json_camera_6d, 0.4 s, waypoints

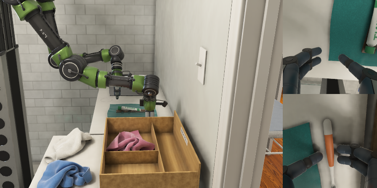R 37 152 1403, -1 95 32, 3 32 -95, 25, tips 0 -22 129, 12 21 131, -12 21 131. L -137 4 1649, -1 95 32, 7 32 -94, 35, tips 0 27 146, 12 -25 147, -12 -25 147. Base. Camera 602, 1 -95 -32
{"right": {"position": [0.037, 0.152, 1.403], "rotation": [0.999, 0.000, 0.036, 0.034, 0.318, -0.947], "gripper": 0.025, "thumb": [0.000, -0.022, 0.129], "index": [0.012, 0.021, 0.131], "middle": [-0.012, 0.021, 0.131]}, "left": {"position": [-0.137, 0.004, 1.649], "rotation": [0.998, -0.012, 0.069, 0.069, 0.323, -0.944], "gripper": 0.035, "thumb": [0.000, 0.027, 0.146], "index": [0.012, -0.025, 0.147], "middle": [-0.012, -0.025, 0.147]}, "base": [0.000, 0.000, 0.000]}

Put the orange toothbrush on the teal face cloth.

{"right": {"position": [0.037, 0.157, 1.405], "rotation": [1.000, 0.007, 0.029, 0.025, 0.324, -0.946], "gripper": 0.025, "thumb": [0.000, -0.022, 0.129], "index": [0.012, 0.021, 0.131], "middle": [-0.012, 0.021, 0.131]}, "left": {"position": [-0.137, 0.005, 1.649], "rotation": [0.998, -0.010, 0.068, 0.068, 0.326, -0.943], "gripper": 0.034, "thumb": [0.000, 0.027, 0.146], "index": [0.012, -0.025, 0.147], "middle": [-0.012, -0.026, 0.147]}, "base": [0.000, 0.000, 0.000]}
